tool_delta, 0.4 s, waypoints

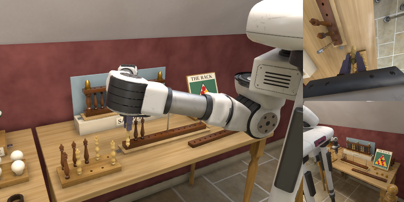R -84 473 921, -1 100 0, 49 1 -87, 16. Base. Camera 635, 1 36 93, 100 -3 0

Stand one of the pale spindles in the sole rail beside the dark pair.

R600498489500501500484 B500500500
